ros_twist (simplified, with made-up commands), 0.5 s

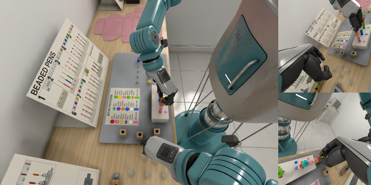R 362 97 173, 1 -1 -100, -61 79 -1, 7, tips 14 35 124, 23 54 125, 7 58 125. L 393 311 212, 0 -1 -100, -86 51 0, 13, tips 17 -27 106, 17 -66 107, 6 -44 74. Base. Camera 438 398 660, 2 -55 -84, -100 -3 -1

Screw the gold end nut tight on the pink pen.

right_twist: {linear: {x: 0.000, y: -0.001, z: 0.000}, angular: {x: -0.01, y: 0.01, z: -1.55}}
right_gripper: {position: 0.000}
right_thumb: {thumb_x: 0.000, thumb_y: 0.000, thumb_z: 0.000}
right_index: {index_x: 0.000, index_y: -0.002, index_z: -0.001}
right_middle: {middle_x: 0.000, middle_y: 0.000, middle_z: 0.000}
left_twist: {linear: {x: 0.000, y: 0.000, z: 0.000}, angular: {x: 0.00, y: 0.00, z: 0.00}}
left_gripper: {position: 0.013}
left_thumb: {thumb_x: 0.000, thumb_y: 0.000, thumb_z: 0.000}
left_index: {index_x: 0.000, index_y: 0.000, index_z: 0.000}
left_middle: {middle_x: 0.000, middle_y: 0.000, middle_z: 0.000}
cmd_vel: {linear: {x: 0.000, y: 0.000}, angular: {z: 0.000}}
